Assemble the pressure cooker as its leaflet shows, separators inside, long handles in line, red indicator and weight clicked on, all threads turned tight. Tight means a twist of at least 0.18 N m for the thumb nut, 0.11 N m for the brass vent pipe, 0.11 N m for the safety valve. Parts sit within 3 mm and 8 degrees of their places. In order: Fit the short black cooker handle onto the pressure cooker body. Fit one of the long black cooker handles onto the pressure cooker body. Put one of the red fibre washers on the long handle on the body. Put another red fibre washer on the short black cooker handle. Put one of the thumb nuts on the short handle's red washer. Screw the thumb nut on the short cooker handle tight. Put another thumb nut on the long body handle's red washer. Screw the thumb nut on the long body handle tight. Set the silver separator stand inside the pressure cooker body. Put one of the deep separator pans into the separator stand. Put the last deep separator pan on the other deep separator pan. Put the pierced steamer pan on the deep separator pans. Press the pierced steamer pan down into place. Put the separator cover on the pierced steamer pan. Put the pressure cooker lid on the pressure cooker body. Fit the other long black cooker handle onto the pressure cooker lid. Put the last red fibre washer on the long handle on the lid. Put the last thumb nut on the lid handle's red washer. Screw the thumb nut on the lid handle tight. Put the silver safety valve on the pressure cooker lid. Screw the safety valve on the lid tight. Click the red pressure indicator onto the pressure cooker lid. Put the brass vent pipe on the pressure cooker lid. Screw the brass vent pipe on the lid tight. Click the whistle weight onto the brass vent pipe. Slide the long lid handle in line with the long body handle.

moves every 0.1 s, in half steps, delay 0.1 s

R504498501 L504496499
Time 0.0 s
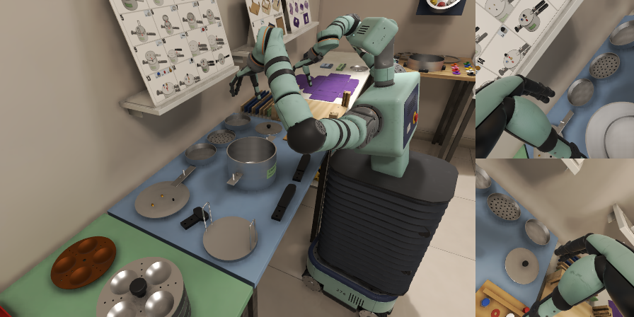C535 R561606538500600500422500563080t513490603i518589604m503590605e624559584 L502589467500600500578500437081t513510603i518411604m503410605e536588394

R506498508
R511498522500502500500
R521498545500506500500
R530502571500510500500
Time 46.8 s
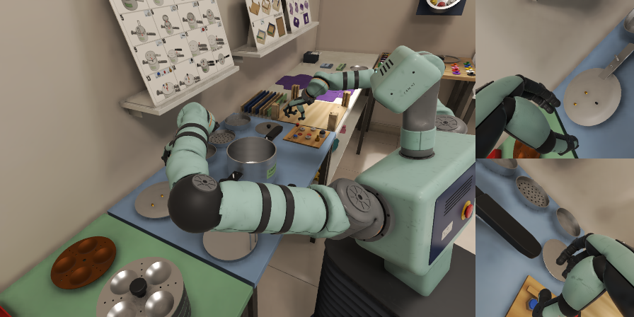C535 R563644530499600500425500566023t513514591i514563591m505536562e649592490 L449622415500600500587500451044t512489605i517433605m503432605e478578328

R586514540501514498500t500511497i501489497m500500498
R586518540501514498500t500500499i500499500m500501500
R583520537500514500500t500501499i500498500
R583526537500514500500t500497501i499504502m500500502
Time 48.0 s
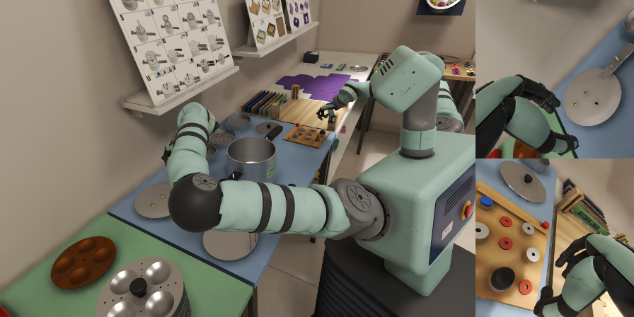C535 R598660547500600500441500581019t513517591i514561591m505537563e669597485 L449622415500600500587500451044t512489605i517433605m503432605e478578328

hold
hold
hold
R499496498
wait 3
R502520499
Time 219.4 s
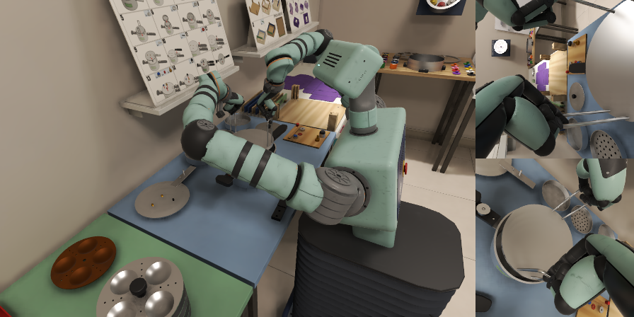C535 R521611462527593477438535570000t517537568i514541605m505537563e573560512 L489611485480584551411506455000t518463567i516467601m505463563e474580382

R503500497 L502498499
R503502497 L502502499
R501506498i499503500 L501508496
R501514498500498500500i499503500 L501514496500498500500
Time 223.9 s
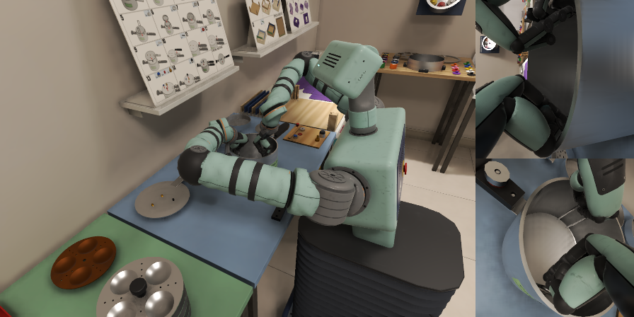C535 R517649464528593477436536568000t518537568i514541605m505537563e561579517 L491649482478584550412505453000t518465569i515462604m505463563e469596380

R501468498 L507468496t500499499
R502462499 L505462497t500498499i499500500
R502460499 L502458499t500498499
R505456497 L499456502i500499501
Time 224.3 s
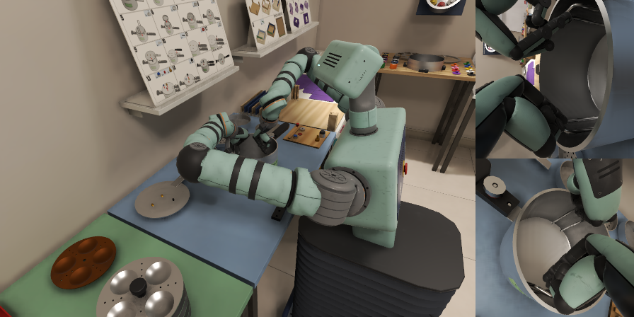C535 R517641464527594477436535568000t518537568i514540605m505537563e563575517 L492642481479584551412506453000t518464568i515463604m505463563e470593379

R508456494 L496454505
R510460492 L494458507i500498501
R513466491 L490466506i499497501
R515474490 L490476508
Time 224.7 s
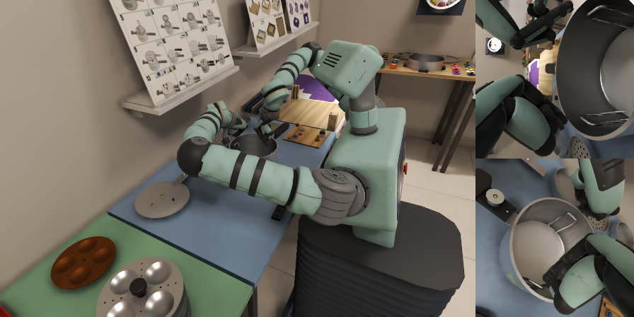C535 R519633462527594477436535569000t518537568i514540605m505537563e566571516 L490633483479584550412506454000t518463568i515460604m505463563e471590380

R513482491 L492482508
hold
hold
L501498498
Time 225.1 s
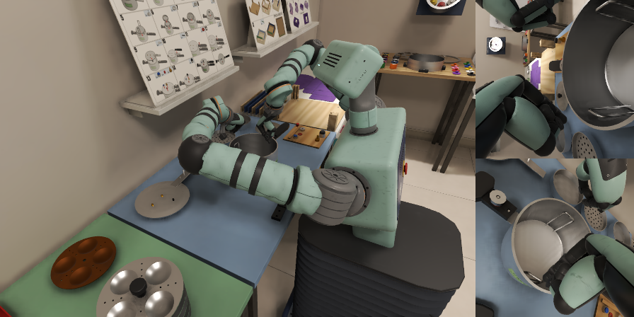C535 R521631461527594477436535568000t518537568i514540605m505537563e567569515 L489631484479584551412506454000t518463568i515460604m505463563e471589381

hold
R501504502 L506504500
R502516515500502500500 L517518507500502500500
R502528523 L524530511
R495534519 L522536502
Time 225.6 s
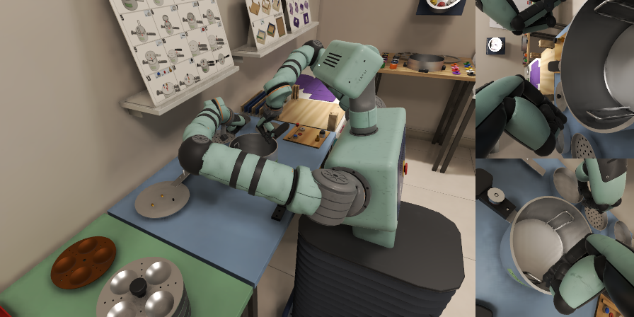C535 R521635464527593477437535569000t518537568i514540605m505537563e568572517 L491635485479584551411506454000t518463568i515460604m505463563e471591383

R493538511 L514536494
R493538502 L507538491
R498536499 L504536495
R502532499 L502532499
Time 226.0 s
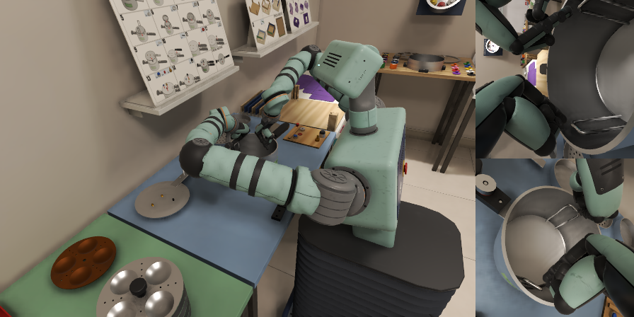C535 R519642466527593477437535569000t518537568i514540605m505537563e565576518 L493643485479584551411506454000t518463568i515460604m505463563e470595383

R505526497 L500528500
R508520494 L495520503
R511512491 L492512506
R513506489 L490506506
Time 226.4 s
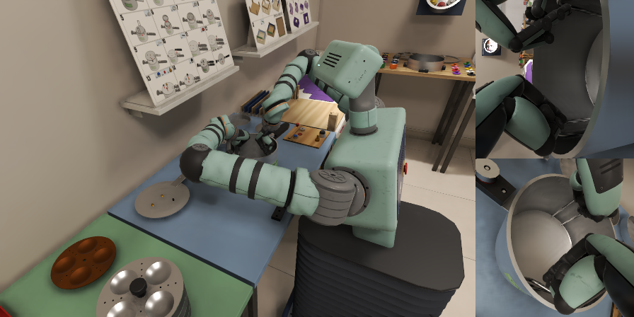C535 R520648465527593477437535569000t518537568i514540605m505537563e563579519 L492649485479584551411506454000t518463568i515460604m505463563e470598384

R513502491 L492500506
R508496494 L495494503
R505492495 L498494501
R503492497 L500492500
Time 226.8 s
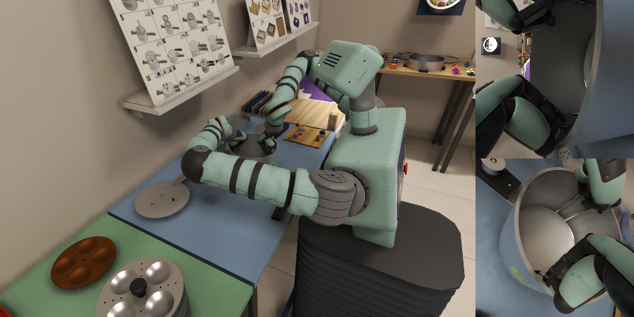C535 R522649464527593477437535569000t518538567i514540605m505537563e563579519 L490649487479584551411506454000t518463568i515460604m505463563e470599385

R503492497t499499501 L501492498t499500500
L501492498
R502492499 L502492499
R502492499 L502492499
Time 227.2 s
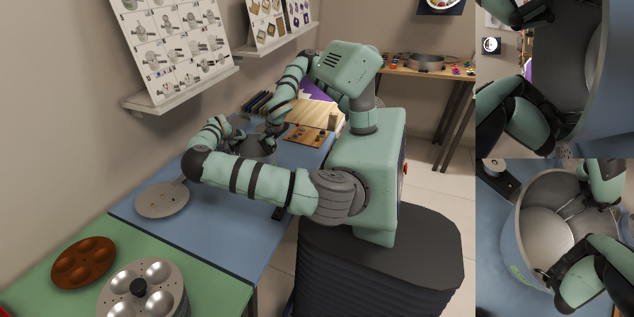C535 R522648464527593477437535569000t517537568i514541605m505537563e564578519 L490648487479584551411506454000t517463568i515460604m505463563e470598385

R502492499i500499500
L502494499
R502496501
R501498502 L504496501
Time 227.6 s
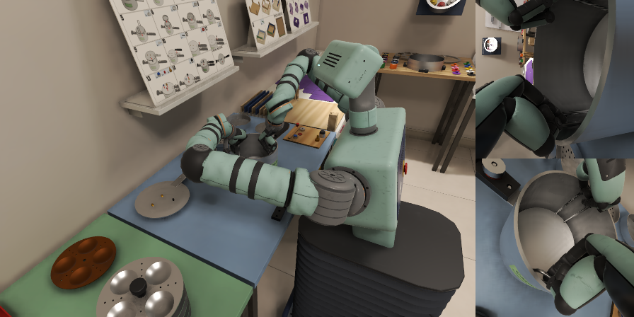C535 R522647464527593477437535569000t517537568i514541605m505537563e564578519 L490648487479584551411506454000t517463568i515460604m505463563e470598385

R503498503500502500500 L503498503
L503498503
R504498501i500498500
L504496501i500498500
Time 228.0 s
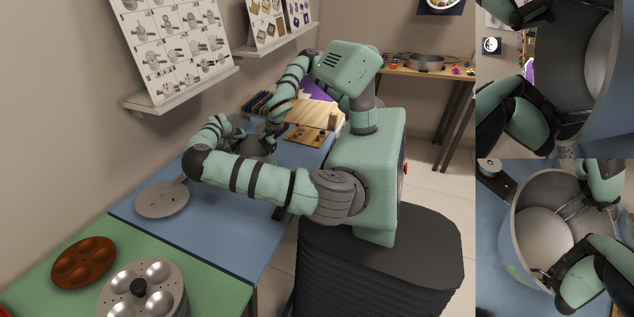C535 R522647465527593477437535569000t517537568i514541605m505537563e565578519 L490648488479584551411506454000t517463568i515460604m505463563e471598385

R502496501
L504498499
R502498499 Li499497501
R502500499 L502498499i499498501
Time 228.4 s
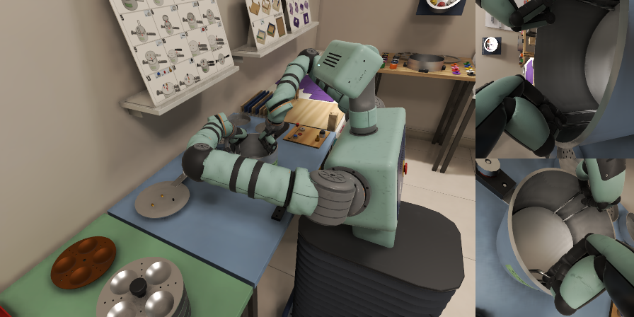C535 R523647465527593477437535569000t517537568i515539604m505537563e565578519 L491648488479584551411506454000t517463568i515461604m505463563e471598386

Ri500501500 L501500498i499497501
R501500496
hold
R502498499 L502498499i500501500
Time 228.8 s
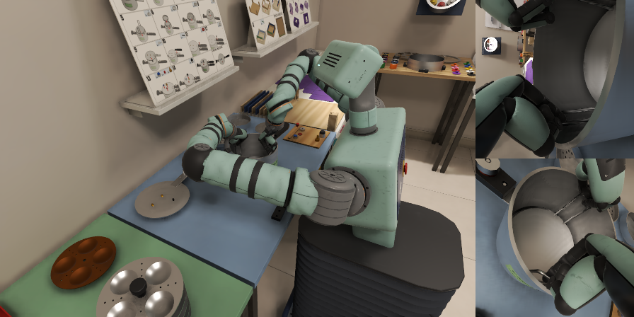C535 R523648465527593477437535569000t517537568i515539604m505537563e565578519 L491648488479584551411506454000t517463568i514458605m505463563e471599386

R502498499
Ri500502501 L502498499i500502499
R502500499 L501500498
hold
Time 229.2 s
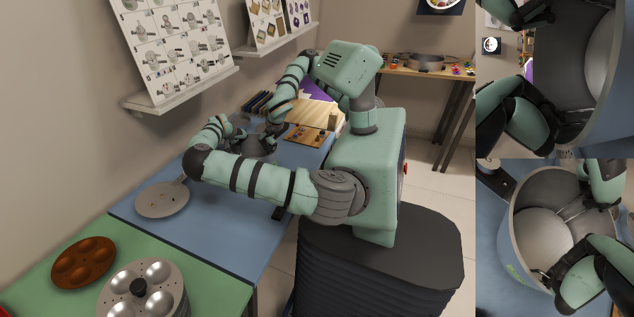C535 R523648465527593477437535569000t517537568i515539604m505537563e565579519 L491649488479584551411506454000t517463568i514459605m505463563e471599386

Ri499501500 Li500498501
R501498498 L502498499
R501502498 L503500497
R500504500 L503504497i500502499
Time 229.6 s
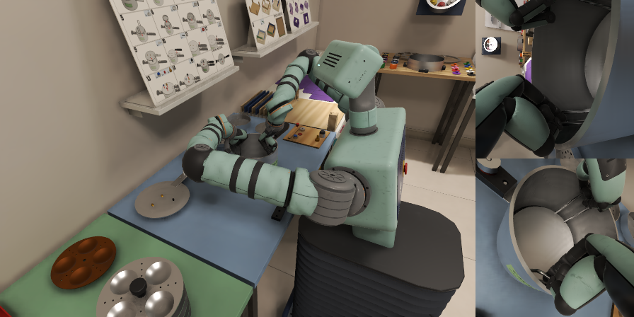C535 R522649465527593477437535569000t517537568i515539604m505537563e564579519 L491649488479584551411506454000t517463568i514457605m505463563e471599386

R498504501 L508504494i500503499
R492502506t501500500i500502501 L513502491t501500500
R490498508i500501501 L513498489
R490492508 L513492489
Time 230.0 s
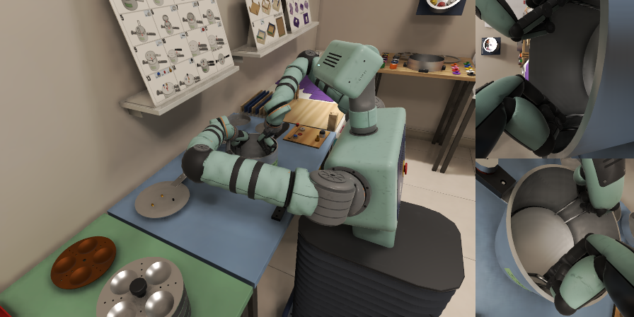C535 R521650467527593477437536569000t518537568i515540604m505537563e564580520 L493650487479584551411506454000t518463568i514460605m505463563e471599385

R490486506 L511484491
R495478503 L508478494
R500470500 L505470497
R501462498 L503462497
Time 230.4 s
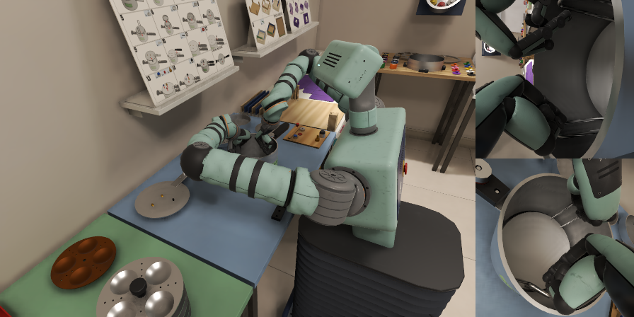C535 R519645468527593477437535569000t518537568i515540604m505537563e566577519 L494646486479584551411506454000t518463568i515460604m505463563e471595384

R503456497 L502458499
R505454495 L500454500
R508456494 L495454503
R510460492 L492458506
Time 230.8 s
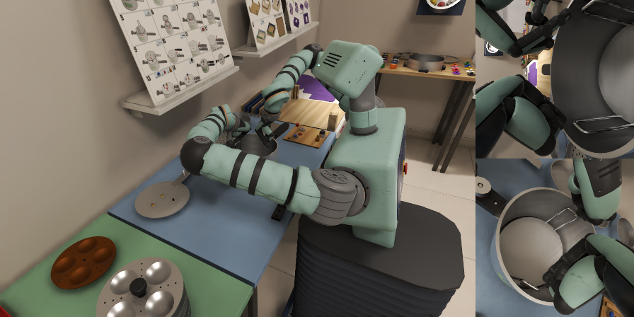C535 R520636467527593477437535569000t518537568i515540604m505537563e569573518 L493637486479584551411506454000t518463568i515460604m505463563e471591384

R513466491 L492466508
R515474490 L490474508
R513482491 L492482506
L497490503
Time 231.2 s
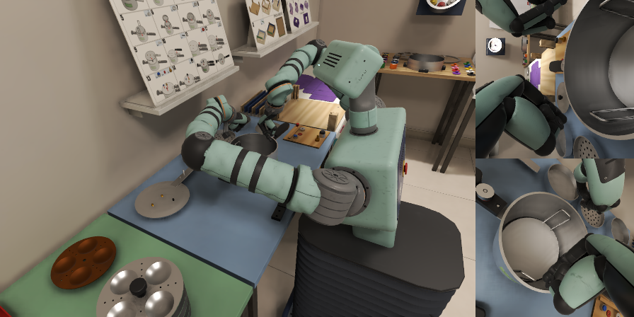C535 R523631465527594477437535570000t518537568i515540604m505537563e571570518 L491631488479584551411506454000t518463568i515460604m505463563e472590385

R503496497
hold
hold
L502496484498510499500
L501496465496524499500
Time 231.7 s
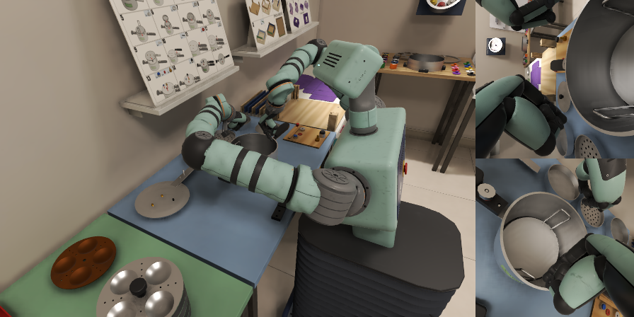C535 R523631465527593477437535569000t518537568i515540604m505537563e571569518 L491631487481584551410506457000t518463568i515460604m505463563e472590384

L500498440492540498500
L500496419490556499500
L498494408488566499500
L495492405487570501500
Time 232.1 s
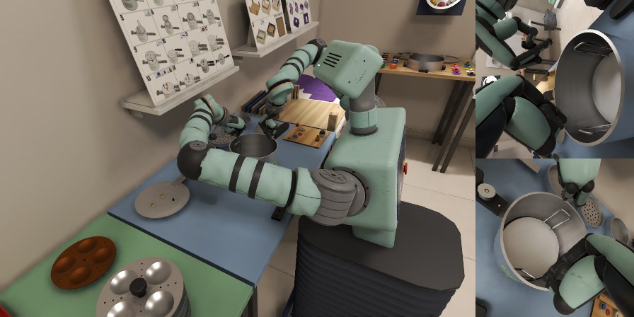C535 R523631465527593477437535569000t518537568i515540604m505537563e571570518 L491631471501587549400504494000t518463568i515460604m505463563e470593379

L491490404487570501500
L489490406485570502500
L484490406486572506500
L477488409488572507500
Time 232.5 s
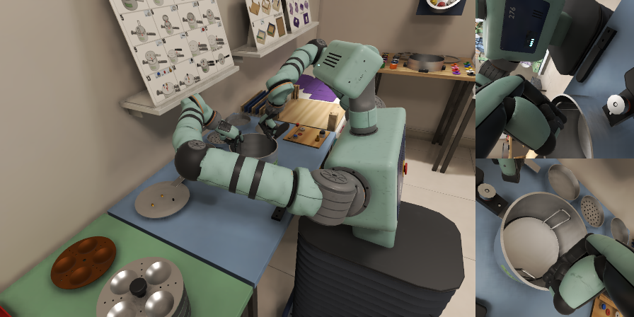C535 R523631465527593477437535570000t518537568i515540604m505537563e571570518 L489629450521591535411503546000t518463568i515460604m505463563e470589376

L473486410487570509500
L471486411489570511500
L466486414489570511500
L461486415490570512500
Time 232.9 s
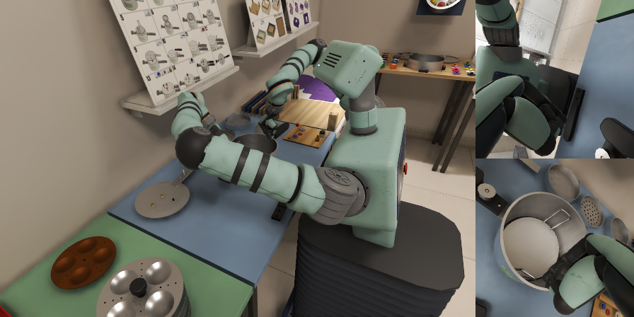C535 R523631465527593477437535569000t518537568i515540604m505537563e571570518 L482627430528595515446502584000t518463568i515460604m505463563e473578374

L456486417492572512500
L450486420494572513500
L445486422498570514500
L440486425500570515500
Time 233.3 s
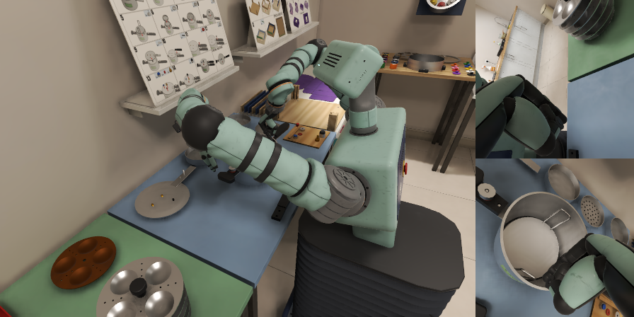C535 R523631465527593477437535569000t518537568i515540604m505537563e571570518 L469625410522598499502501600000t518463568i515460604m505463563e480564368

L434486430500572515500
L431486433502572515500
L428488437505570514500
L425490442505570512500
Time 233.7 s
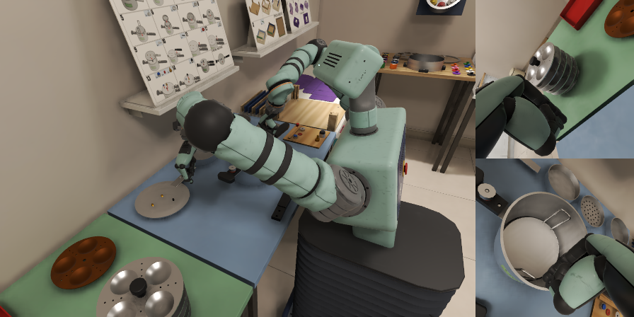C535 R523631465527593477437535569000t518537568i515540604m505537563e571570518 L455623397512599493547500588000t518463568i515460604m505463563e484559353

L422492445507570512500
L421492449509570511500
L423494454510566509500
L432494461509558507500e503552420
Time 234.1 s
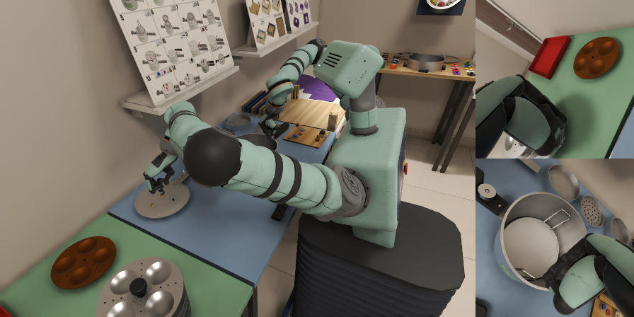C535 R523631465527593477437535570000t518537568i515540604m505537563e571570518 L437622386503600496585499553000t518463568i515460604m505463563e486565332

L450494472507542506500
L467496483505526505500
L485496494503514503500
hold
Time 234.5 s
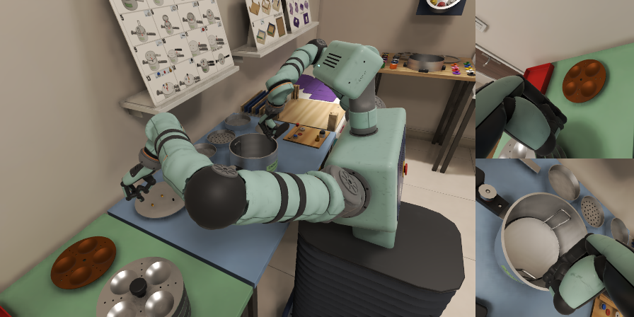C535 R523631465527593477437535570000t518537568i515540604m505537563e571570518 L428622382500600500595500533000t518463568i515460604m505463563e487571323

hold
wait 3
L504496501
hold
hold
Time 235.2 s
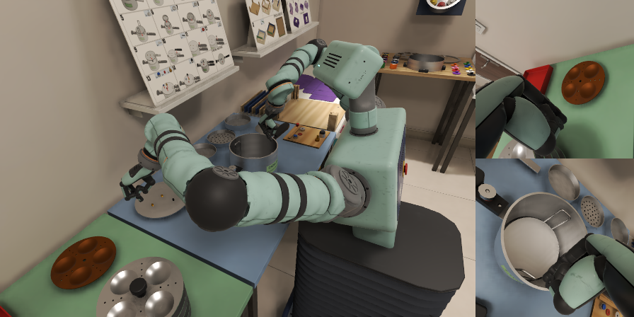C535 R523631465527593477437535570000t518537568i515540604m505537563e571570518 L429622382500600500595500533000t518463568i515460604m505463563e487571323

hold
Rt499501502i499504501
Rt498496518i498523504m500503509
Rt496479533i499547499m499523529
Rt496453531i502559489m498555533
Rt495437507i505548483m499568519
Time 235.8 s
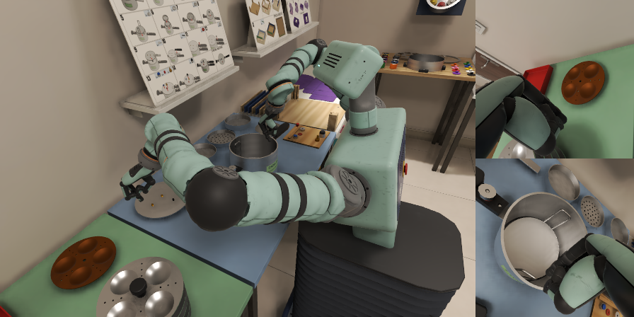C535 R523631465527593477437535570015t516529591i513570608m504545581e571570518 L429622382500600500595500533000t518463568i515460604m505463563e487571323

Rt498449492i503531483m500553503
Rt499471487i503514489
Rt500487490m500512495
Rm500506497
